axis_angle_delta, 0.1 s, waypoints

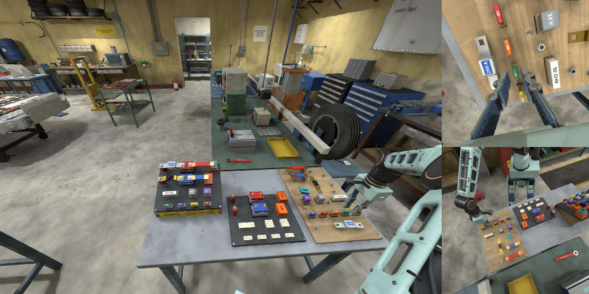R 578 -246 61, 0 0 -100, 90 43 0, 25. Base. Camera 1 168 691, 75 30 -59, 37 -93 0

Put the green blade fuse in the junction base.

position: 0.0 0.0 -1.9; rotation: -0.75 -0.66 -0.03 0.7
base: 0.0 0.0 0.0
